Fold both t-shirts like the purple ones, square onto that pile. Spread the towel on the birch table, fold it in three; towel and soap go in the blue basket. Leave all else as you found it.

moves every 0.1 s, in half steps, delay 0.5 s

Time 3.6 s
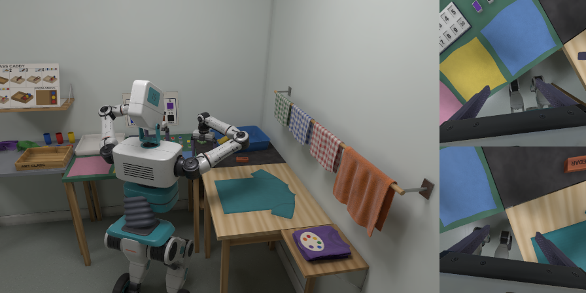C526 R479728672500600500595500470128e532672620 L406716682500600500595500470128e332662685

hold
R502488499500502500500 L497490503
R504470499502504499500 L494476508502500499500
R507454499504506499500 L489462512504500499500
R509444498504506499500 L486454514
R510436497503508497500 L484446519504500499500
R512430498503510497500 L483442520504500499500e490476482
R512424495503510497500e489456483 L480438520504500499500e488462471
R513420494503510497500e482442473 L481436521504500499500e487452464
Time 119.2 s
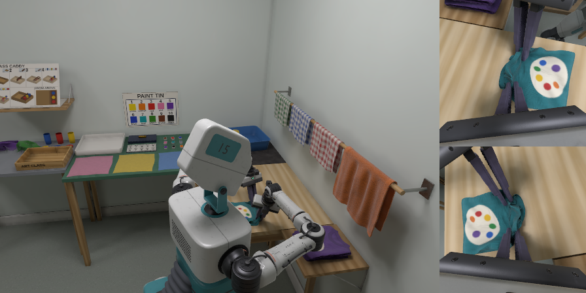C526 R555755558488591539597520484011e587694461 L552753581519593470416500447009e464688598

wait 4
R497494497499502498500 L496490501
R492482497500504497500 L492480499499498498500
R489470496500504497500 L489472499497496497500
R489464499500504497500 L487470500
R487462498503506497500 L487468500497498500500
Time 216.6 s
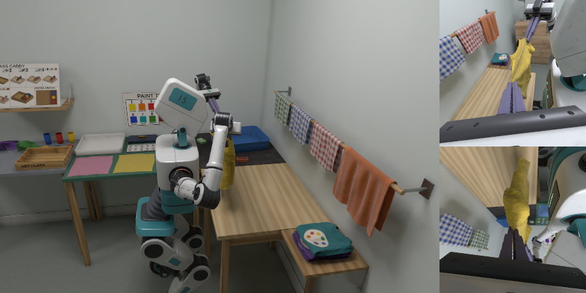C526 R514649579513560579401500517004e491663476 L503649642540560431414500450003e465672729

R564558511494500500500 L564558514507500502500
R567558511493500498500 L567556514507500499500
R570558511492498497500 L569558513507500499500e513516497
R570560511492498497500 L569562513508500501500
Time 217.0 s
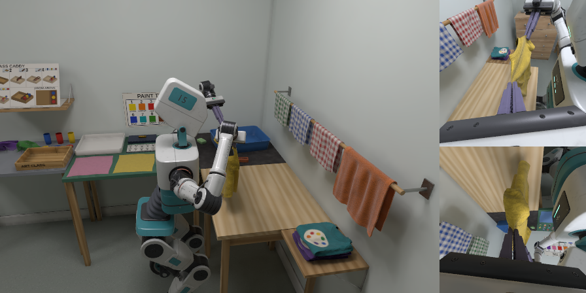C526 R520661580513563576401501516004e492668475 L509661644539563433413501450003e464678731

R566564512493500498500 L566562512508500501500
R566566512493500498500 L566564512507500499500
R566564512493500495500 L567564514507500499500
R567564511493500495500 L567564514507500499500
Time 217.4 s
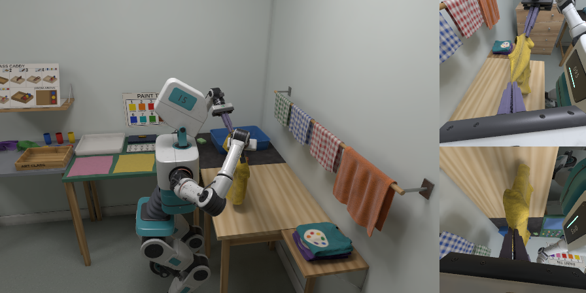C526 R534674582512567573401502515004e496669476 L523674646537567436412502452003e467684731

R567564511492498497500e529498525 L566566512508500501500
R567566511492498497500 L566566512510500499500
R567564511492500497500 L567564514509500498500
R566564512493500495500 L567564514507500499500e525510486
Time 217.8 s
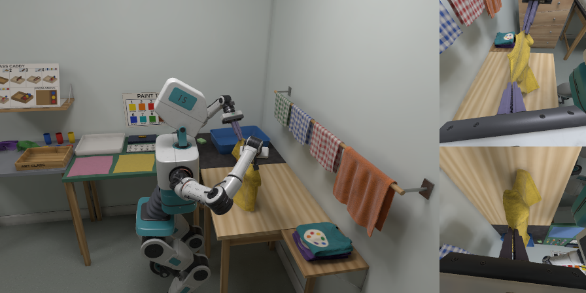C526 R548688585512571570401504513004e503670480 L537687649536571439412504453003e471688730

R566562512493500495500 L566564512507500499500e525512484
R564562511493500495500 L566560512509500498500
R562558511493500495500 L560556512509498498500
R538536507 L538536507
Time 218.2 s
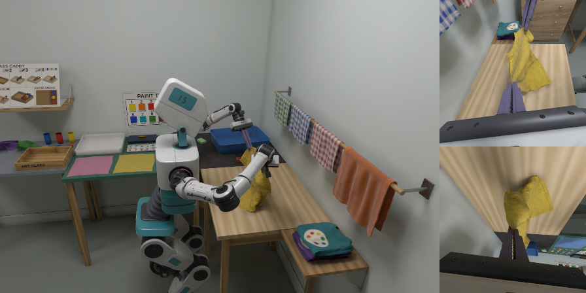C526 R563702588513574566401507512004e510671486 L552702651535574443411507454003e477693727

R513512502
L500498503502500499500
hold
L500500500
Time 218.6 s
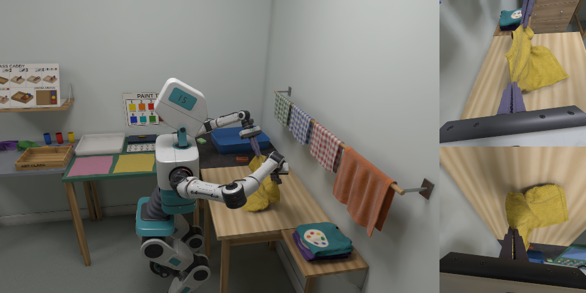C526 R577715590514577562401509511004e518673493 L566715654535577446411509456003e483696723

hold
L500500500
hold
hold
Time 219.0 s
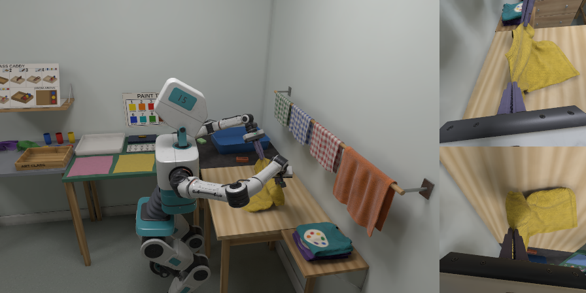C526 R582720591515578561401511511004e520674496 L570720655535578448411511455003e485698721

hold
hold
hold
hold
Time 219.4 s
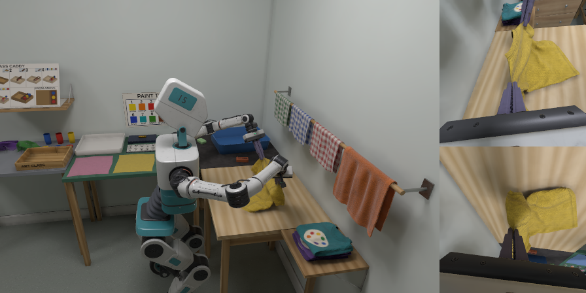C526 R582720591515578561401511511004e520674496 L570720655535578448411511455003e486698721

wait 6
R511512501497500500500 L513512502501500502500
R524526503494498500500 L525526505503500500500
R534538506493498501500 L534538506506502500500
R538542507492500499500 L535542507506502500500
R541548508490500498500 L538548507506500500500
R541552508490498498500 L542552509506500500500
R539556506490498498500 L541554508506500500500
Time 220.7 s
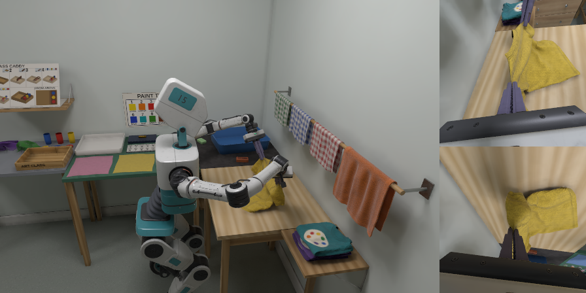C526 R583721591515578560401511511004e521674496 L572721655535578449411510455003e486698721

R539556506490500498500 L538554507507500499500
R535552507490500498500 L535552507507500499500
R531548505492500497500 L532550507507500499500e519506479
R527544504493500498500 L525544505
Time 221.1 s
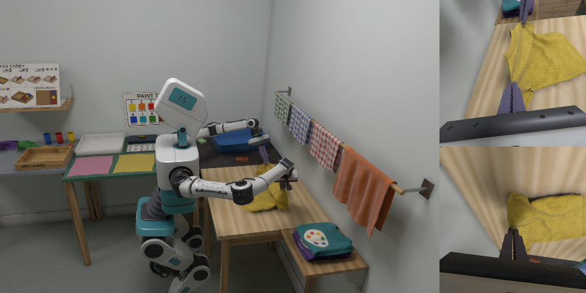C526 R591730593514582556401511509004e527677504 L579730656533580451410511457003e491700716

R521536503493500498511 L520534504504500499500
R514520504 L511520504
R508506501499502498526 L504506502
R506498498
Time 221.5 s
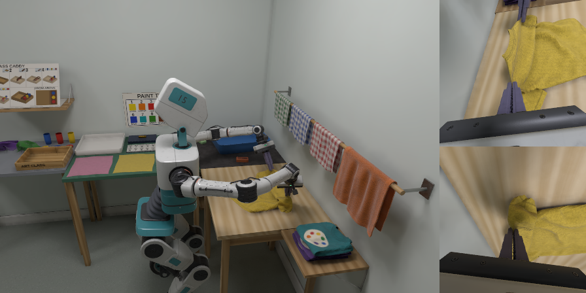C526 R599742595514586550401512507004e532681513 L588742658532583454410512458003e496704711

R504496499500500500528
R504494502 L500498500
R504490502
R504478502496500498500
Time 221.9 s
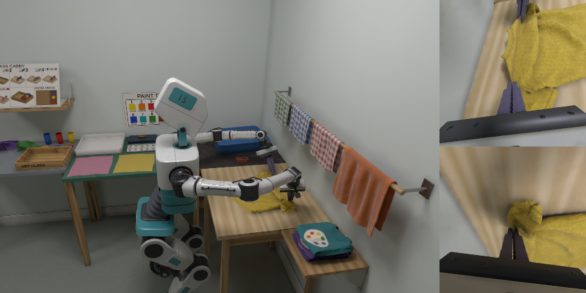C526 R604750596514588546401513506004e534684519 L592750658532584456410513459003e499705707

R503466503492502499500
R503456503487502500500
R503452500486502502500e500460537
R503456500486502502500
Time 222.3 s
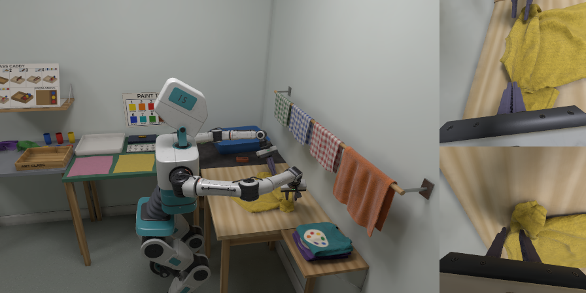C526 R605750596515588546401513507036e535685520 L592750659532584457410514459003e499705707

R503462500490502501500
R501480502494500500500
R500494500497500500500
hold
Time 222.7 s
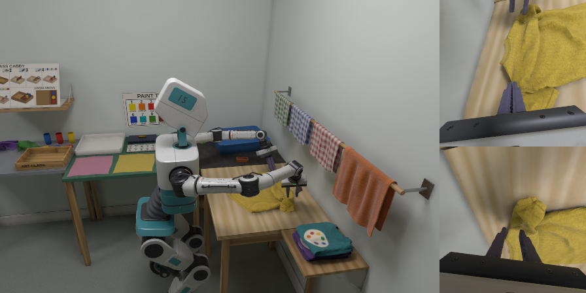C526 R606743596515590541401514507036e535680524 L592750659532584457410514459003e499705707

hold
R506508513498502501500
R509518526497504503497
R510526533495504504500
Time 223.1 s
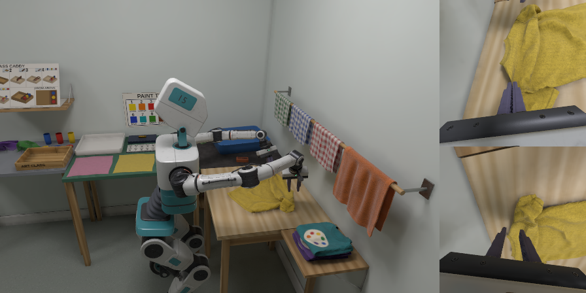C526 R606735596515593534401514507036e535674530 L592750658533584457410514459003e499705707

R512530532494506502500
R511536528494508502500
R507538523494508502500
R503542516496506501497
